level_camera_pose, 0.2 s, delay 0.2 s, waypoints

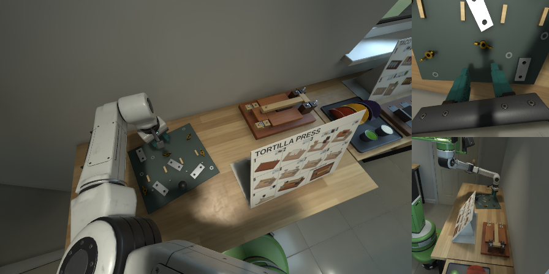R -194 537 252, 0 100 0, -72 0 -69, 40. Base. Head -17 63. Camera 619, 0 89 45, 100 0 0
R452634313500600500428500431040 B500500500 E500500

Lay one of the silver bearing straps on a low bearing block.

R430637306500600500418500442040 B500501500
